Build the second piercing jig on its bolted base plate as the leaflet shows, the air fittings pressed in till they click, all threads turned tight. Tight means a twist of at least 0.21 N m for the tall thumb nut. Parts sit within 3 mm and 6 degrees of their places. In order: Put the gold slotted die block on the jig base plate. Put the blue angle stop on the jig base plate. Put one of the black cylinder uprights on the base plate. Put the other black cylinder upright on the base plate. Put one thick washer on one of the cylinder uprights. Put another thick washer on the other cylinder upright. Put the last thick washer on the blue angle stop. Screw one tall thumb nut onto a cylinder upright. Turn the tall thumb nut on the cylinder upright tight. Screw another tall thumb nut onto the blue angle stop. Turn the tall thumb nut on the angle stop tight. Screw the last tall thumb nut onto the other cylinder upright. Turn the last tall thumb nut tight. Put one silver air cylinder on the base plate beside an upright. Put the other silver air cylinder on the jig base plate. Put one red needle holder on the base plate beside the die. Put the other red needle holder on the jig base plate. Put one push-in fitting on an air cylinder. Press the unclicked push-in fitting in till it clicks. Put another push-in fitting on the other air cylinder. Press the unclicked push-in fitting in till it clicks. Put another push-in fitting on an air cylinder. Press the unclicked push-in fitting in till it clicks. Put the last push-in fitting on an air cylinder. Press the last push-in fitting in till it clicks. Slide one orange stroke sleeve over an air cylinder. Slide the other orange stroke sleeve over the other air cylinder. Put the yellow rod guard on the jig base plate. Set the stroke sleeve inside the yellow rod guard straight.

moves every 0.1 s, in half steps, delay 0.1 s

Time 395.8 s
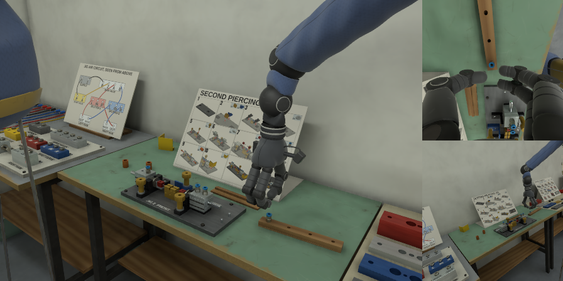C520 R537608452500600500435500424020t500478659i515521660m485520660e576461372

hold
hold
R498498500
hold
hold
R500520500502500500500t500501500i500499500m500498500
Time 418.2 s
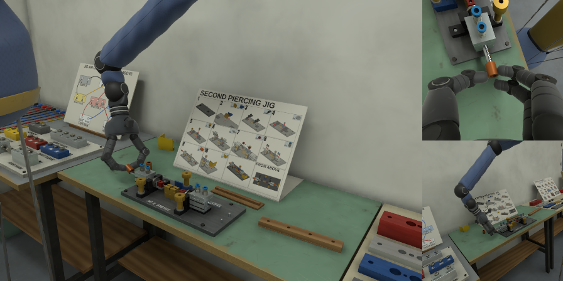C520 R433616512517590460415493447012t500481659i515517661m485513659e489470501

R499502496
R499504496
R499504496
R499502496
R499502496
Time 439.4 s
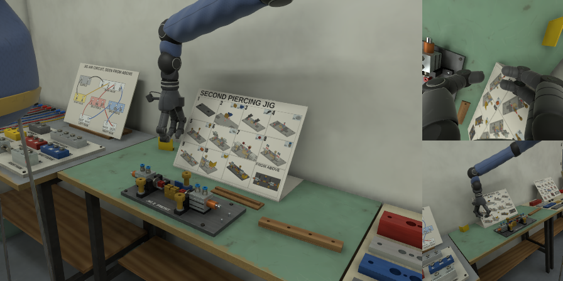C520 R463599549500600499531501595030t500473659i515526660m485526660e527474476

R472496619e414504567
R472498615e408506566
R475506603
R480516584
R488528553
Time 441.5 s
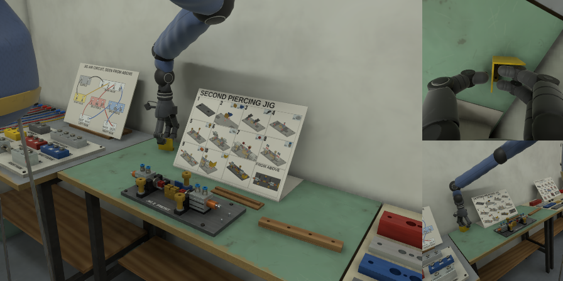C520 R455618584500600500531500595015t500481657i515519659m485518659e497485494

Rt500502500i500498500m500498500
Rt500502502i500497501m500497501
Rt500504501i500496501m500496501
Rt500504501i500496501m500496501
Rt500504500i500496500m500496500
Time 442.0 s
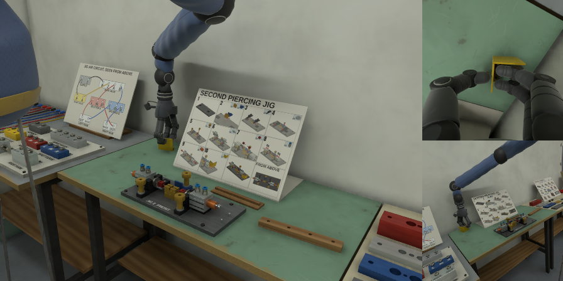C520 R455618584500600500531500595007t500484658i515515660m485514660e497485494

Rt500503500i500495500m500495500
Rt500503500i500495500m500495500
Rt500499500i500495500m500495500
Rt500502498i500499498m500499498
Rt500506496i500497497m500497497
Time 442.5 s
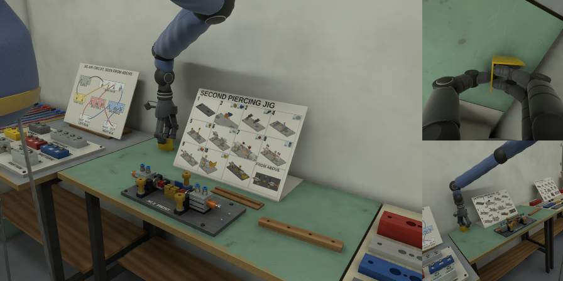C520 R455617584500600500531500595000t500486659i515509661m485509661e497485494

Rt500509494i500495496m500496496
Rt500507496m500495497
Rt500507496i500494497m500494497
Rt500507497
hold
R498492500
R498472500
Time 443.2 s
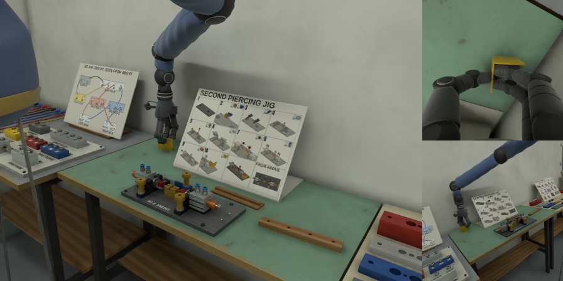C520 R455618584500600500531500595000t500489657i515509659m485509659e497485494

R499448496500498500500
R500422488500496500500
R504402478500490500500
R512400449498478500500e557438478
R519412420498466500500e574436465
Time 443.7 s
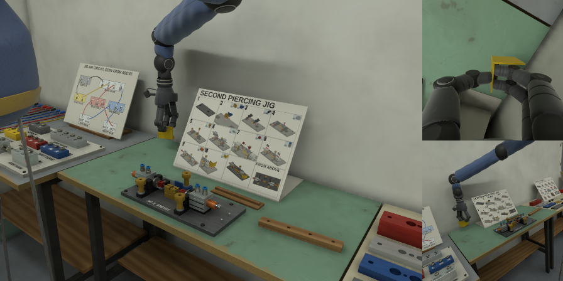C520 R456602582500600501527499596000t500489657i515509659m485509659e505476492

R525440397498454502500e585452449
R528468381498446502500e587468439
R530488373498442502500e581482436
R530496373496442499500e576484433
R530500373496442499500e569482434
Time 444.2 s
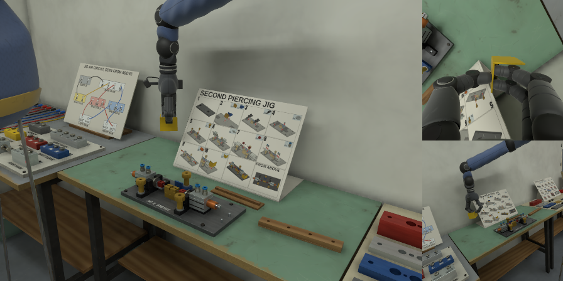C520 R463588554500600502483498599000t500489657i515509659m485509659e529463476

R530500373496442501500e568484429
R532498374496446501500
R536500372498450500500
R542500376498456500500e563494414
R549500379498464502500e563494404
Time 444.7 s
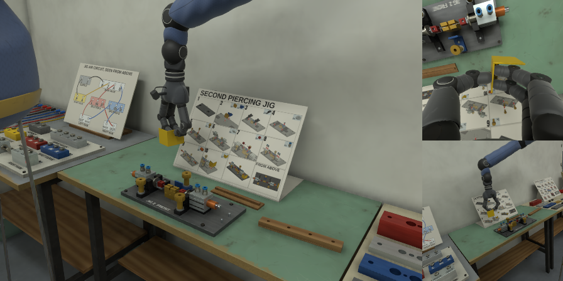C520 R474588515500600502433499574000t500489657i515509659m485509659e552458450

R554498384498474502500e562494396
R560498385498482500500e560500387
R566498388e555500380
R567498391498498500500e550498373
R569500393498498502500e546498362
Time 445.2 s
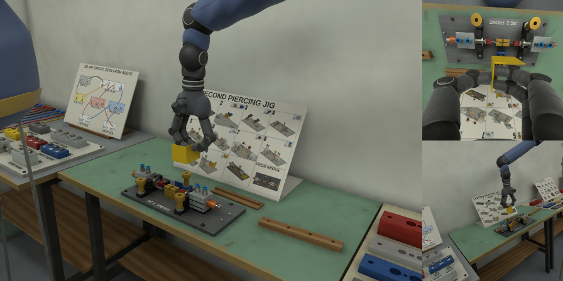C520 R491588484500600502420499560000t500489657i515509659m485509659e568457418

R569502393
R568518397
R562540406
R545564433
R526580460
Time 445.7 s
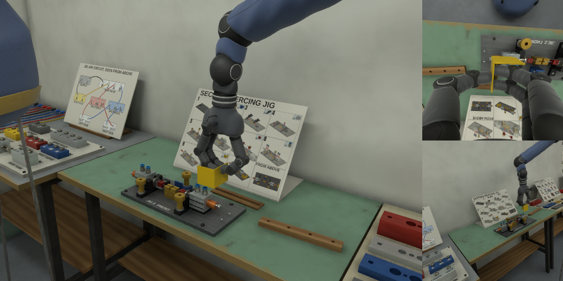C520 R508593458499600501420499560000t500489657i515509659m485509659e575459388

R512574482e498522502
R501554492
R496526497
hold
hold
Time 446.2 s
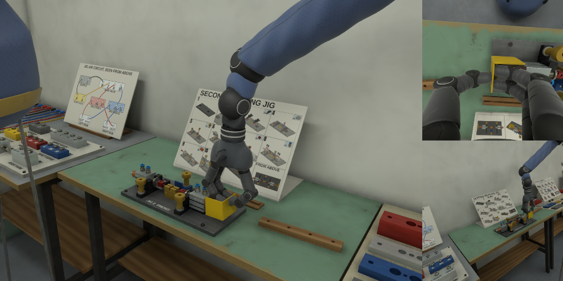C520 R512610452499600500420500560000t500489657i515509659m485509659e575464386

R498496498
hold
hold
hold
hold
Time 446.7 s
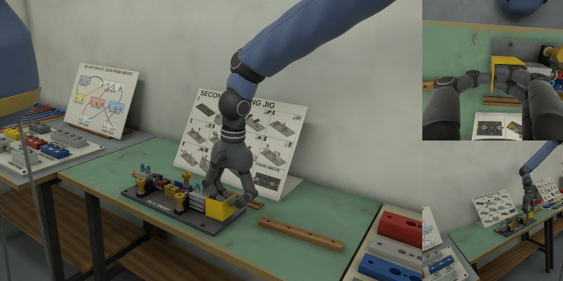C520 R512610452499600500420499560000t500489657i515509659m485509659e575464386

hold
R496498499502500502500
R496502499505498507500
R498502500507498507500
R498500500505500505500
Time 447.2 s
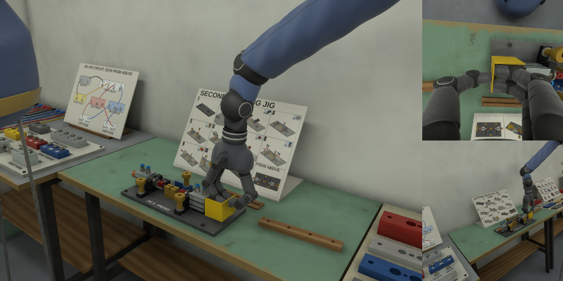C520 R512611452496600502419496559000t500489657i515509659m485509659e575464384

R498500502
R498500502
R496500499
R496502499
R498504498
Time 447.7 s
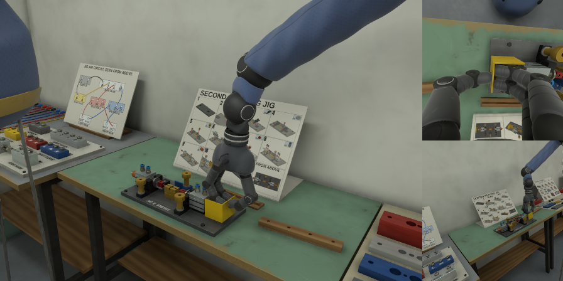C520 R512612453495600504420494559000t500489658i515509659m485509659e575465381

R498506498
R496506499
R496506499
R498504500
hold
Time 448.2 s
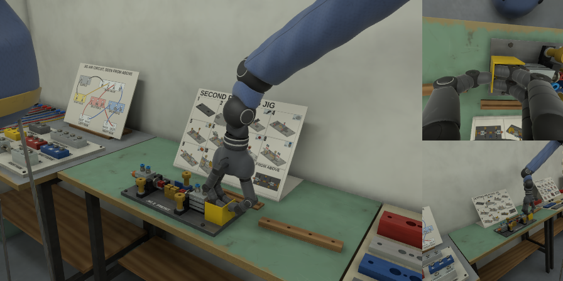C520 R512614452495600504420494559000t500489657i515509659m485509659e575466382

hold
R498496500
hold
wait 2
Rt500506497m500495497
R496500499t500502499i500498499m500498499
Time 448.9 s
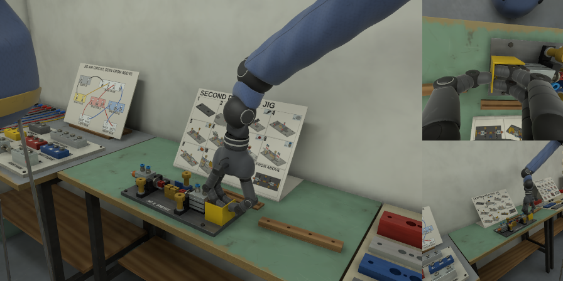C520 R512614453495600504420493559000t500489658i515509659m485509659e575466382

Rt500499500i500501500m500501500
Rt500498500i500502500m500502500
Rt500497500i500503500m500503500
Rt500496500i500504500m500504500
Rt500489502i500511500m500511500
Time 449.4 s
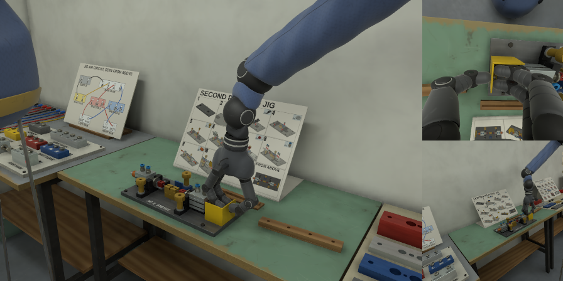C520 R512615453495600504420493559004t500485658i515512659m485512659e575466382

Rt500482501i500518501m500518501
Rt500480505i500524508m500524508
Rt500483508i500519509m500519509
hold
Rt500495504i500509505m500510505
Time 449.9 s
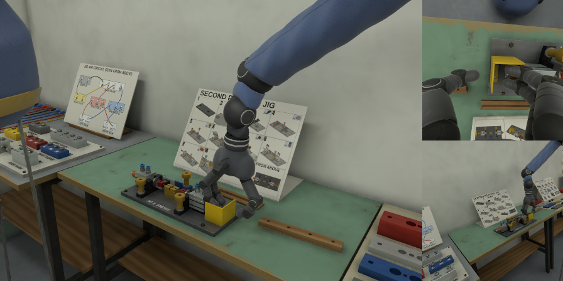C520 R513614452495600504420493559050t500461665i515534666m485533666e575466382

Ri500509504m500510504
Ri500510504m500511504
Ri500511503m500512504
Ri500512503m500513504
Ri500513503m500514503
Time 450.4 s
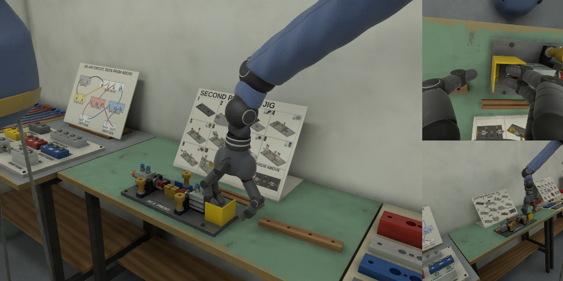C520 R513614452494600505420493559055t500458668i515536668m485535668e575465380

Ri500513503m500515503
R491502504i500514502
R491486504i500515502m500516502
R489462504i500515502m500517502
R482434507i500515501
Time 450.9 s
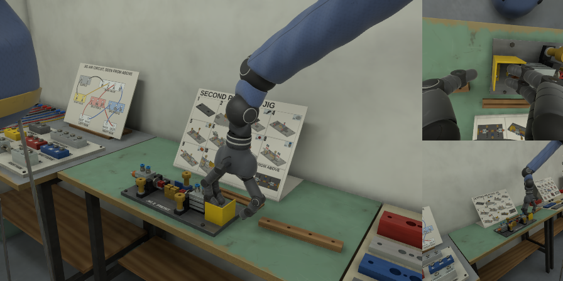C520 R513612452494600504420493559058t500458667i515538669m485538669e575465380

R479412504498500498500i500503500m500504500
R461406503497500495500i500493498m500492498e502470511
R436406506495500495500i500491498m500490498
R427418511493500495500m500493499
R426432513493500495500i500497500
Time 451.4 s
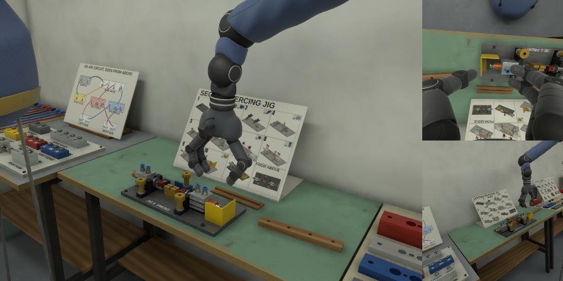C520 R502589454497600503420496559062t500458668i515543669m485543669e575459382

R437446511495500495500
R450458505497498495500
R469474500e494486533
R488490498498500500500
hold
